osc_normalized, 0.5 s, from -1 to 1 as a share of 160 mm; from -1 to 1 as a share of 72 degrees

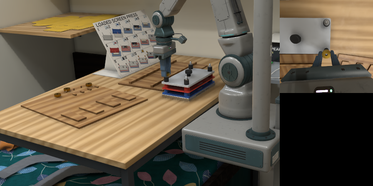R 425 -90 946, -1 0 -100, -10 100 0, 27. Base. Camera -539 1342 1461, 58 -75 -33, -80 -59 -7

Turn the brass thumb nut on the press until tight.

[0.003, 0.004, 0.006, 0.002, 0.005, -0.098, 0.98, 0.000, 0.000, 0.000]
